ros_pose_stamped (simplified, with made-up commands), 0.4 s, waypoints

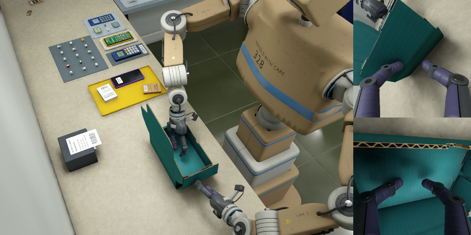R 430 -21 26, 13 34 -93, -6 94 33, 32, tips 0 -24 146, 0 24 147. L 431 172 72, 5 -91 -42, -61 30 -73, 31, tips 0 25 146, 0 -23 146. Base. Camera 747 568 1053, -29 -56 -78, -90 44 2
right_pose: {position: {x: 0.4297, y: -0.0207, z: 0.0263}, orientation: {x: -0.019, y: 0.983, z: 0.169, w: 0.069}}
right_gripper: {position: 0.0316}
right_thumb: {thumb_x: 0.0000, thumb_y: -0.0238, thumb_z: 0.1456}
right_index: {index_x: 0.0000, index_y: 0.0244, index_z: 0.1466}
left_pose: {position: {x: 0.4308, y: 0.1719, z: 0.0724}, orientation: {x: 0.283, y: -0.792, z: 0.518, w: 0.155}}
left_gripper: {position: 0.0315}
left_thumb: {thumb_x: 0.0000, thumb_y: 0.0248, thumb_z: 0.1460}
left_index: {index_x: 0.0000, index_y: -0.0233, index_z: 0.1461}
base: {forward: 0.0000, left: 0.0000, turn_left: 0.000}

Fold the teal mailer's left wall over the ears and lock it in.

right_pose: {position: {x: 0.4286, y: -0.0222, z: 0.0176}, orientation: {x: -0.019, y: 0.983, z: 0.172, w: 0.067}}
right_gripper: {position: 0.0476}
right_thumb: {thumb_x: 0.0000, thumb_y: -0.0400, thumb_z: 0.1494}
right_index: {index_x: 0.0000, index_y: 0.0235, index_z: 0.1465}
left_pose: {position: {x: 0.4474, y: 0.1283, z: 0.0721}, orientation: {x: -0.009, y: -0.798, z: 0.601, w: -0.043}}
left_gripper: {position: 0.0336}
left_index: {index_x: 0.0000, index_y: -0.0256, index_z: 0.1471}
base: {forward: -0.0001, left: 0.0001, turn_left: -0.001}
